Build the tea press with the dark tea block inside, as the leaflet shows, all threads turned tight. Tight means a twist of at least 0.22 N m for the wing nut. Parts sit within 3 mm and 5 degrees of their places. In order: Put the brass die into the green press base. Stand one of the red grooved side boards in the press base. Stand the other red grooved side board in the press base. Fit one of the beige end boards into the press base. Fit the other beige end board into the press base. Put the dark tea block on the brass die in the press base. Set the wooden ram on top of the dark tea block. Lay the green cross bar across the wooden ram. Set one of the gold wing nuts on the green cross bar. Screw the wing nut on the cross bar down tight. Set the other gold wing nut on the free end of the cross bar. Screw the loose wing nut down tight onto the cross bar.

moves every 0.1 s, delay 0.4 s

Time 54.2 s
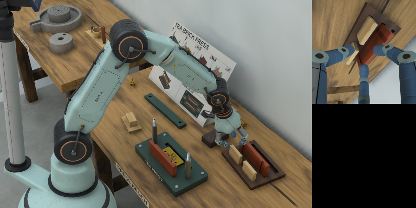C539 R574781543525597507587474542038t500473647i523513646m477514646e490676529

R508510501
hold
R501501501501500500500
hold
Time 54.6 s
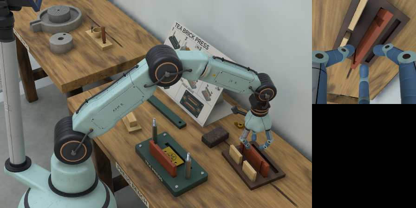C539 R589785542502600501591498541038t500473647i523513646m477514646e506693529

R500500500
R499502502
R499508505500499499500
R500514506
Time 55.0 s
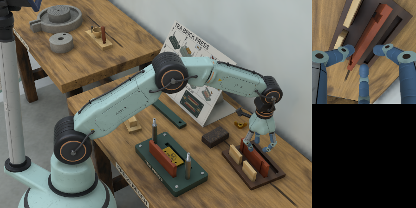C539 R591787543500600500591500541038t500473647i523513646m477514646e509698530

R500517503
R500517501
R500513500
R500507500
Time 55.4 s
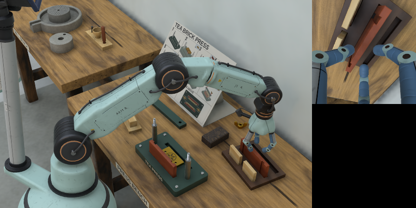C539 R591790544501600500591499541038t500473647i523513646m477514646e510699530

R500503500
hold
hold
Rt500505500i496498500m504498500
